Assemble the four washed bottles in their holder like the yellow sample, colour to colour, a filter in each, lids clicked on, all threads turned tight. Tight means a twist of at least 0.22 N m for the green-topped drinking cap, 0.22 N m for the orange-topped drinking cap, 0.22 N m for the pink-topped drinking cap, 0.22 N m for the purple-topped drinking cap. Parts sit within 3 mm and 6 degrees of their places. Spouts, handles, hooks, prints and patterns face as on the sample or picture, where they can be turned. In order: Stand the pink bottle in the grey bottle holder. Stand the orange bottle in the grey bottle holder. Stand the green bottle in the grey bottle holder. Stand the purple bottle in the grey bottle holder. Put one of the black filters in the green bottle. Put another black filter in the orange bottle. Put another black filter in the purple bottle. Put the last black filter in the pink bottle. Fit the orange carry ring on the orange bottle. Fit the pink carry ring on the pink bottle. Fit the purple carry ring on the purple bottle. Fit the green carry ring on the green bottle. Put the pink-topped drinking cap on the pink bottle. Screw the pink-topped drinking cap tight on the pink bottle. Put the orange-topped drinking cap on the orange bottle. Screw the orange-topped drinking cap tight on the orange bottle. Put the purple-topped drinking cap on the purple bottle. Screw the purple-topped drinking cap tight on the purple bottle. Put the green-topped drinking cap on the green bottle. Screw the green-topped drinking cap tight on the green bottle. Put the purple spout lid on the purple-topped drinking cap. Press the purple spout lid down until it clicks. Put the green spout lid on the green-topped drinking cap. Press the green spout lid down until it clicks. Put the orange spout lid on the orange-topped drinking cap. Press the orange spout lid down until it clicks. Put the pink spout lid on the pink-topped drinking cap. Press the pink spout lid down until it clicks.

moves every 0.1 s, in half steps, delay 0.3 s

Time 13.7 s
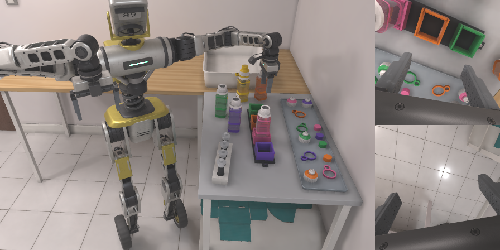C535 R427636458500600500591500542110e357594467 L585673571500600500489500599072e540633628

L520504603500486500500
L518506604500486500500
L518508604500486500500
L519508602502486499500e476506511
L517508598502486499500
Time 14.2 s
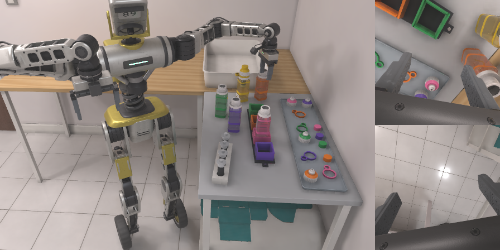C535 R427636458500600500591500542110e357594467 L590674600500600499476501597072e527628637

L513510580500490500500
L509510557500492500500
L506506531
hold
hold
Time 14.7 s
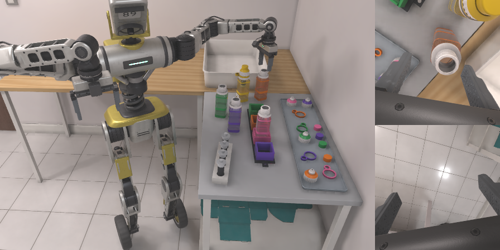C535 R427636458500600500591500542110e357594467 L594676625500600499465501594072e524629639

hold
hold
L501524497
L500552496e502520499
L501574497e497532499
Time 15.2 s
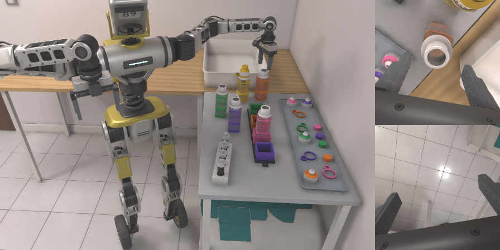C535 R427636458500600500591500542110e357594467 L595677627500600499464501593072e524628639

L501580497e499528498
L500568500e501524497
L500548500
L500524500
hold
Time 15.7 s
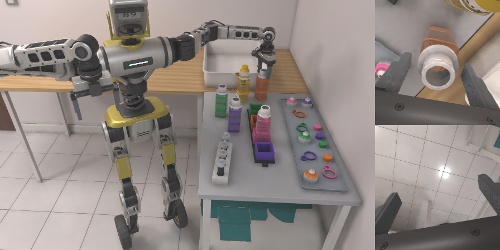C535 R427636458500600500591500542110e357594467 L595693627500600500464500593072e524635638

hold
L500500500500498500478
L500500500
hold
hold
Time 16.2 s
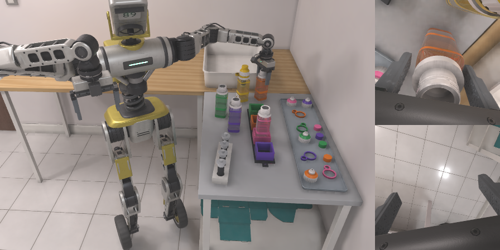C535 R427636458500600500591500542110e357594467 L595697627500600500463501593067e524636638

L500500500500500500492
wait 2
L499476498
L498452490502502499500
L493444466500508500500
L487448440500512500500e506486499
L484458419501516502500e507496497
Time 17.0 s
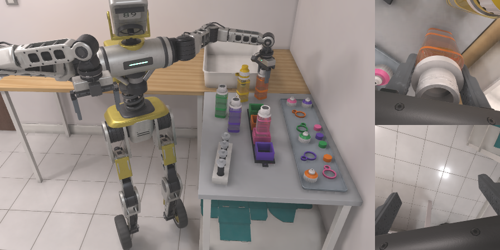C535 R427636458500600500591500542110e357594467 L595692626501600500463500593056e523634638

L481468407501518502500
L481478403500518500500
L478486402498518501500
L477490400498518501500e532502483
L478492402500518500500e538506478
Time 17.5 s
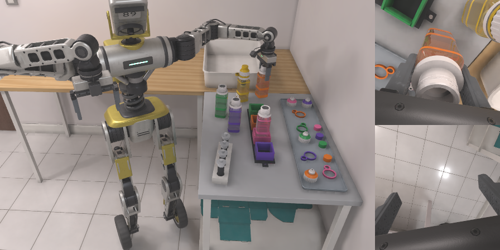C535 R427636458500600500591500542110e357594467 L590682604500600501477499597056e526631637

L480496401500518500500
L480498401498520501500
L479502404498520501500
L480504410500518500500
L485504425500514500500e539504466
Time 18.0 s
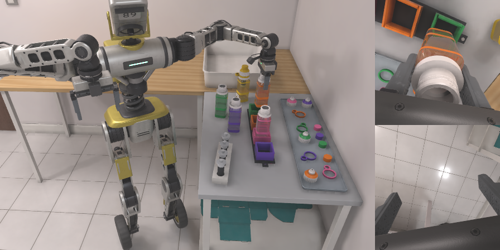C535 R427636458500600500591500542110e357594467 L584680577500600500495500600056e537630631

L490504445498510501500
L493502472
hold
hold
L500500500
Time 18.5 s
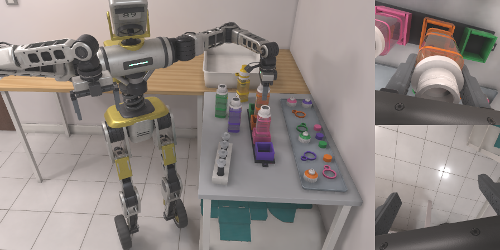C535 R427636458500600500591500542110e357594467 L581682559500600500507500600056e546630623

L500502500
L500516500
L500532500
L500546500
L500552500
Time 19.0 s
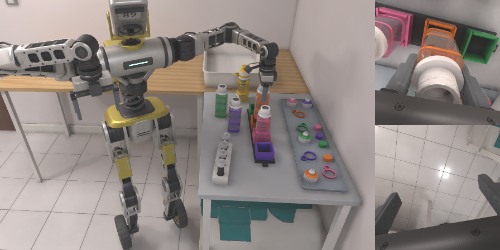C535 R427636458500600500591500542110e357594467 L581683559500600500507500600056e546630623

L500546500
L500532500
L500514500
L500504500
hold
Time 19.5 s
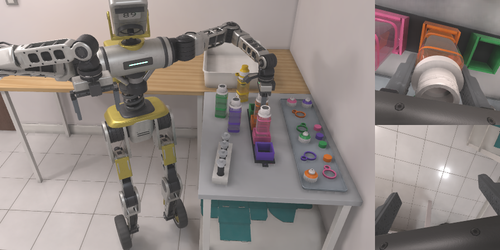C535 R427636458500600500591500542110e357594467 L580695559500600500507500600056e547629622

hold
L500500500500500500516
hold
hold
hold
hold
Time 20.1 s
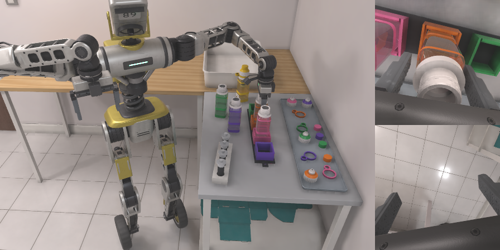C535 R427636458500600500591500542110e357594467 L580696559500600500507500600072e547629622

hold
hold
hold
hold
hold
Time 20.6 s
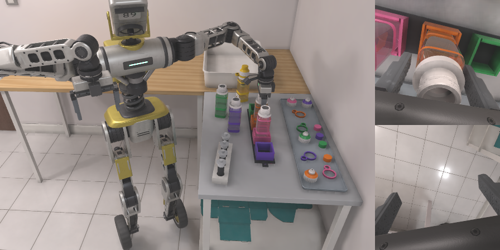C535 R427636458500600500591500542110e357594467 L580696559500600500507500600072e547629622

L500472500
L500440500e495506504
L500418500e498508501
L495414503e498508501
L474432515502504508500
L450454530503506516500
L424476545502508523500e463484535
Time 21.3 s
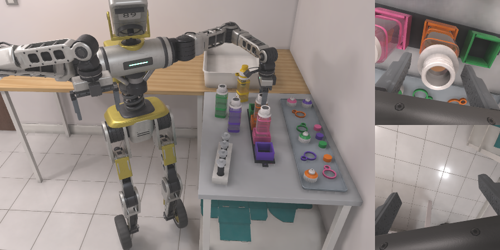C535 R427636458500600500591500542110e357594467 L581682559500600500506500600072e546630623

Re502502499 L405490556503510530500e448462544
L397498562505512533500e439444544
L397502562506512532500e437438539
L398506561506512532500e438460534
L404508559506512531500e442476527
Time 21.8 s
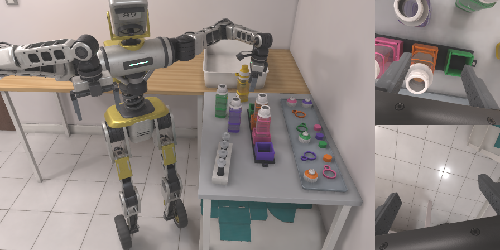C535 R427636458500600500591500542110e357594467 L562673570481598502514500599072e535623632

L421512548505508524500e452466516
L444512535504506518500e468464506
L471508518502504510500
hold
L500500500501500502500
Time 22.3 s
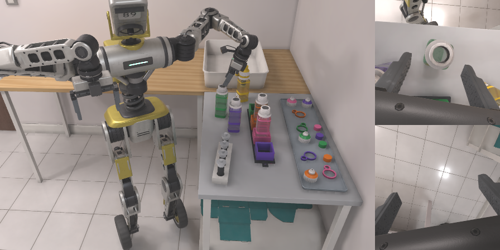C535 R427636458500600500591500542110e357594467 L537675585457590510523500597072e520613639

hold
L500504500
L500526500500502500500
L499552498500506500500
L501572497500506500500
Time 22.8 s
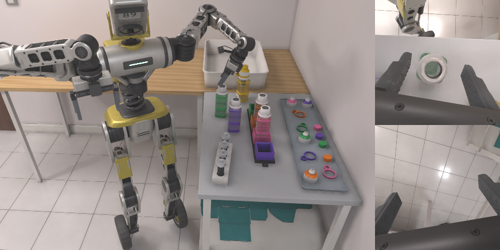C535 R427636458500600500591500542110e357594467 L535676587454588512525500597072e520613639

L502580499
L500566500e523516492
L500546500
L500524500
hold
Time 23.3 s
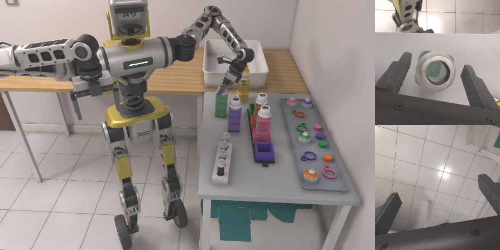C535 R427636458500600500591500542110e357594467 L535692586454588513528500596072e527616636

hold
L500500500500502500478
hold
hold
hold
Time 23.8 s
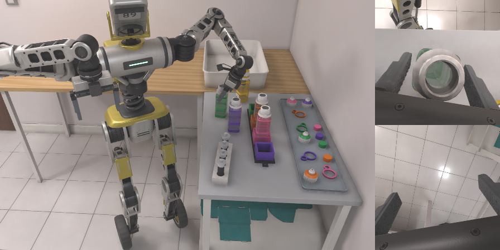C535 R427636458500600500591500542110e357594467 L535697586455588513528500596071e528616636

hold
L500500500500500500492
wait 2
L504476498
L511454499500498500500
L531448501500494500500
L557452500500490500500
L579460498500490500500e525510488
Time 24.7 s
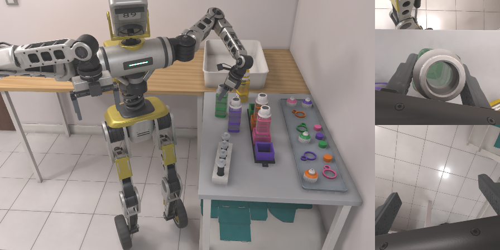C535 R427636458500600500591500542110e357594467 L536693586455588513529500596056e527615636

L590470499500488500500
L595478499500486500500
L595484499500486500500
L594490498500488500500
L590496499501488497500
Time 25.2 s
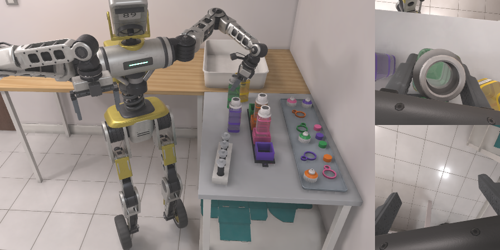C535 R427636458500600500591500542110e357594467 L555682586454588509519500598056e534617632

L573502501501490497500
L553504499502492499500
L529504500
hold
hold
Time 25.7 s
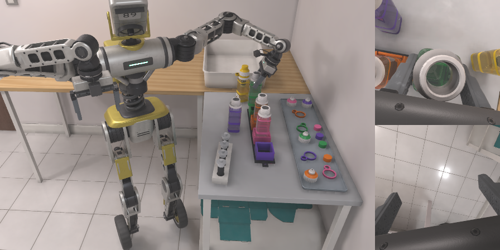C535 R427636458500600500591500542110e357594467 L577680586453588503508500600056e545619623

hold
L498510501
L498522501e499512503
L497540499e504512498
L499552498
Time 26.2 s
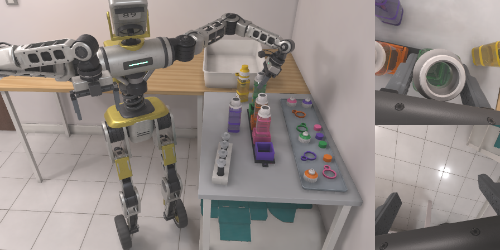C535 R427636458500600500591500542110e357594467 L580681586453588503507500600056e546619623

L500552500500502500500
L502542499
L500522500
L500506500
hold
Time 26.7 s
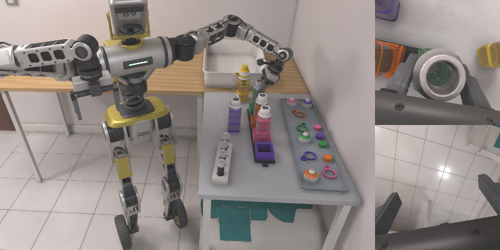C535 R427636458500600500591500542110e357594467 L579693586453588504508500600056e548621621

hold
L500500500500500500516
hold
hold
hold
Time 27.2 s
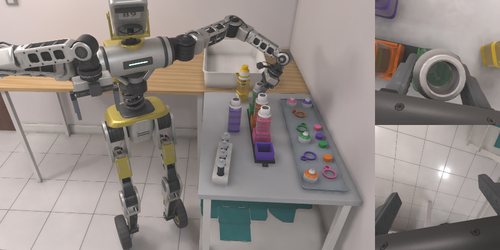C535 R427636458500600500591500542110e357594467 L579695586453588504507500600070e548621621

hold
hold
hold
hold
L500474500
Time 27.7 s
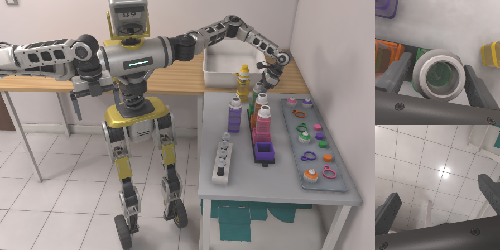C535 R427636458500600500591500542110e357594467 L579695586453588504508500600072e548621621

L500446500
L500426500
L497420499
L485432487499500498500
L468452471499500494500e484480512
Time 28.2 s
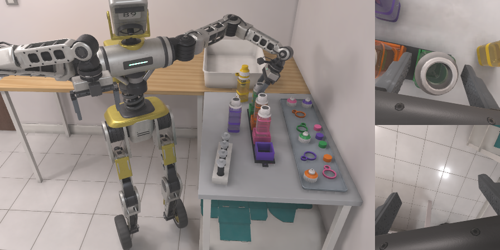C535 R427636458500600500591500542110e357594467 L579685586454588504507500600072e546620622

L450474451499500489500
L436488435498498487500
L429496430498498486500
L428502428498500486500
L430508427498500486500
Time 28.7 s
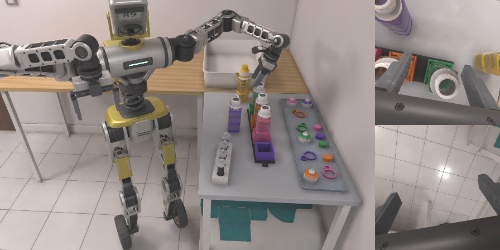C535 R427636458500600500591500542110e357594467 L569673576460592503507500600072e541616626

L434512431498500487500e516512488
L446514446498500490500
L461512459497500493500
L479508479498498496500
hold
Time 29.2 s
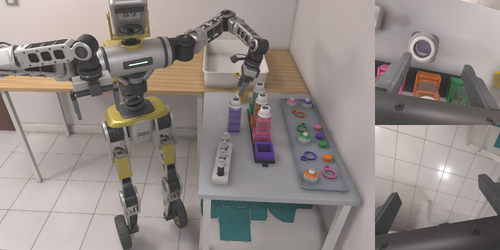C535 R427636458500600500591500542110e357594467 L551675558473596502507500600072e543617625

L500500500
L500500500
L500504500500502500500
L501526497500512500500
L501550497500522500500
L502572499500520500500
